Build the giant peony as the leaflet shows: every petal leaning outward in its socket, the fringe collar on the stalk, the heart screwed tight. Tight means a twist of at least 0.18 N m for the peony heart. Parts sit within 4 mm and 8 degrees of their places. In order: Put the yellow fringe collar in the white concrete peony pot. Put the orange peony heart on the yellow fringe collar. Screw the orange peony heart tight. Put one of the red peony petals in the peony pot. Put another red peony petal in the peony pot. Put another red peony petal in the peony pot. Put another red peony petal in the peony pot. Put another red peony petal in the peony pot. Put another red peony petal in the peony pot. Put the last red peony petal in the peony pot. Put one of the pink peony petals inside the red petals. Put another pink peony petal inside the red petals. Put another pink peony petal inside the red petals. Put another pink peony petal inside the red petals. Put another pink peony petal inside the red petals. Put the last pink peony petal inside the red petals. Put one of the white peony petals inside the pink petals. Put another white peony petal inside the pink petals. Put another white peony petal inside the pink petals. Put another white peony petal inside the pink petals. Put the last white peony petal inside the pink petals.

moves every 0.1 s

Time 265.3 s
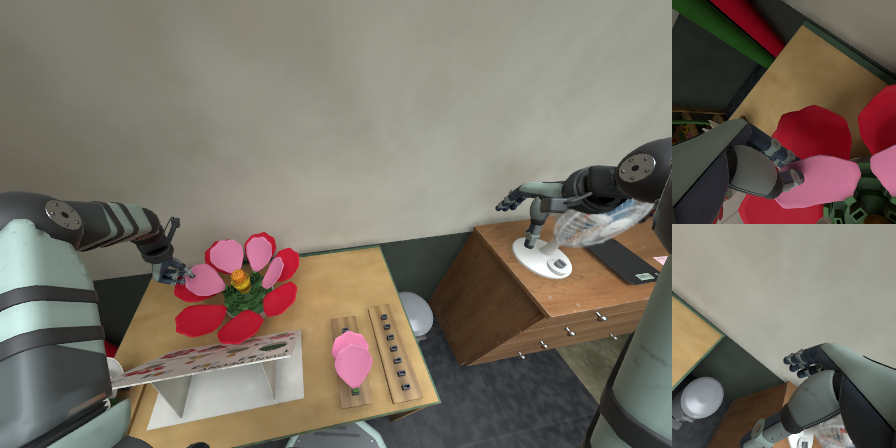C545 R584575326501600500504500600081t513490603i518589604m503590605r489590602e538508260 L387645340553585507581448527002t512471604i519459605m505455605r491464546e408546292

L499495499t501510500i500483501m500489501r500502505
L496488499t500511501i500484500m500487501r500502506
L495481498t500509501i500488500m500489501r500501505
L498476498t500504500r500501504
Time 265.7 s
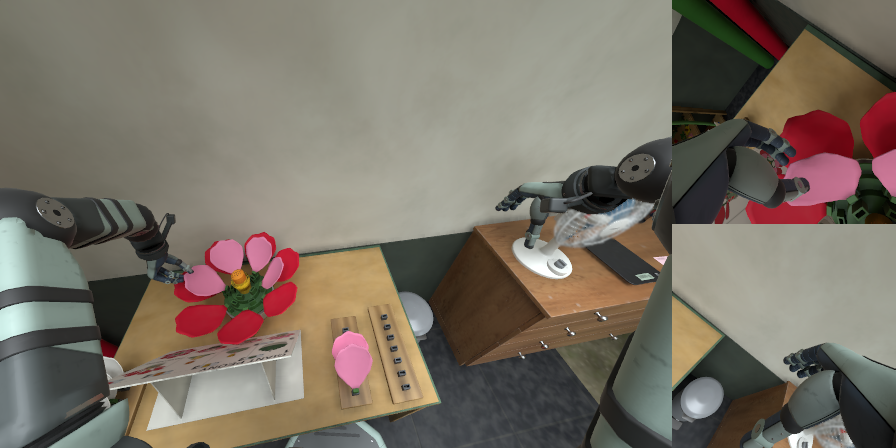C545 R584575326501600500504500600081t513490603i518589604m503590605r489590602e538508260 L385640340553585507581448527028t512482605i519442606m505442605r492466552e408543291

L503475497t500501500m500497500r500500503
L514483496500504500500t500499500
L525492494500508500500
L538497493500513500500
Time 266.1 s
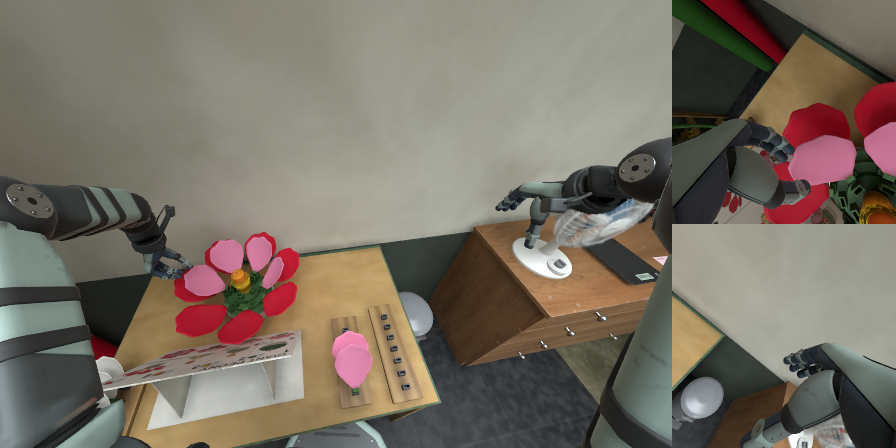C545 R584575326501600500504500600081t513490603i518589604m503590605r489590602e538508260 L390633339553585504582448522031t512483605i520439606m505439606r491466555e411536289

L549498491501517500500
L557499489501521500500
L562499487501524499500
L564499487501525499500
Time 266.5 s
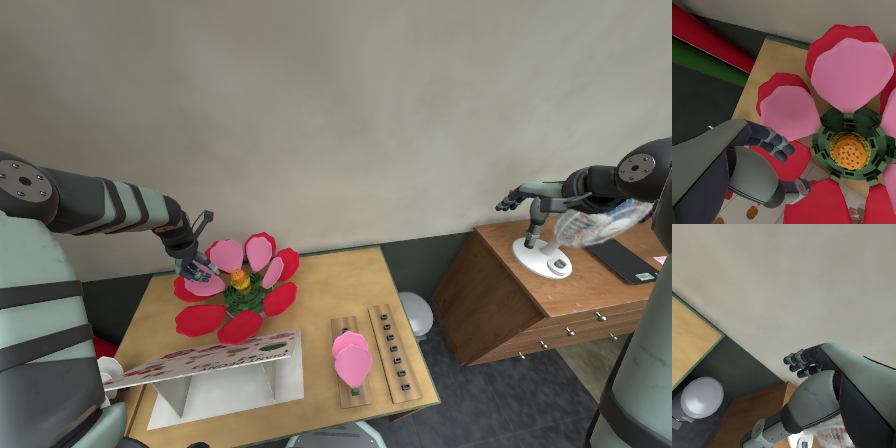C545 R584575326501600500504500600081t513490603i518589604m503590605r489590602e538508260 L414633334552585489585447495031t512483605i520439606m505439606r491466555e420528287

L563499487501524499500
L562499487500524499500
L563500487500525499500
L563502488500525499500
